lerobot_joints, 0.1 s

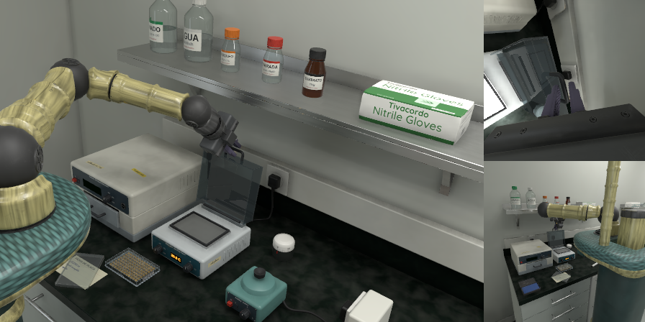R joints -46 87 -80 107 134 62 13, 698 1 1193, 71 -1 -70, 70 1 71, 18. Torso joints 982. Camera -285 -763 1796, 71 53 -46, 62 -78 6
{"j1.pos": -45.8, "j2.pos": 86.9, "j3.pos": -80.2, "j4.pos": 107.2, "j5.pos": 134.5, "j6.pos": 62.1, "j7.pos": 12.9, "grip.pos": 16, "t1.pos": 981.7}

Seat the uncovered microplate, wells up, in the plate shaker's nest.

{"j1.pos": -46.1, "j2.pos": 86.6, "j3.pos": -80.3, "j4.pos": 107.8, "j5.pos": 134.2, "j6.pos": 62.3, "j7.pos": 12.8, "grip.pos": 16, "t1.pos": 981.8}
